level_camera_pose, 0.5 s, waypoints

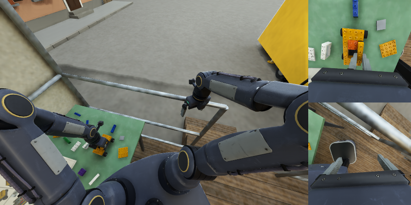R 212 509 340, 0 100 0, 94 0 34, 110. L -332 725 219, 0 100 0, 96 1 -28, 15. Base. Camera 804, 0 79 62, 100 0 0
R553627335500600500594500534110 L417681305500600500596501472015 B500500500

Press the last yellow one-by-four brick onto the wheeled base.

L417683305500600500596501472000
